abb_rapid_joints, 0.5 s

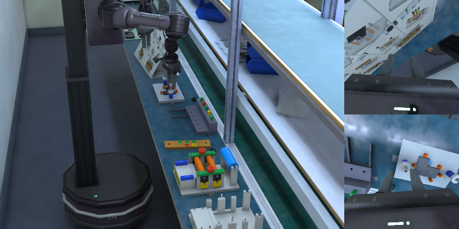R joints 89 31 -115 114 -66 -12 -27, 362 -100 111, 0 0 -100, -33 95 0, 37. L joints 106 90 -125 130 -75 -12 -91, 300 346 157, 0 0 -100, -64 -76 0, 37. Torso joints 773. Base. Camera -104 -2467 1238, 17 86 -48, 98 -20 0
T_ROB_R: MoveAbsJ [89.0,30.7,-115.4,114.5,-66.4,-11.6,-27.4], vmax, fine, tool0;
T_ROB_R: g_MoveTo 37.4;
T_ROB_L: MoveAbsJ [105.6,89.8,-124.7,130.1,-75.2,-12.1,-91.5], vmax, fine, tool0;
T_ROB_L: g_MoveTo 37.5;
Set_torso [772.6];
Set_base [0.0,0.0,0.0];

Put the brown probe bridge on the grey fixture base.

T_ROB_R: MoveAbsJ [93.1,51.9,-121.2,118.8,-63.4,-11.9,-38.2], vmax, fine, tool0;
T_ROB_R: g_MoveTo 70.4;
T_ROB_L: MoveAbsJ [105.3,89.7,-124.9,129.8,-74.8,-12.2,-91.7], vmax, fine, tool0;
Set_torso [774.4];
Set_base [0.0,-0.2,0.0];
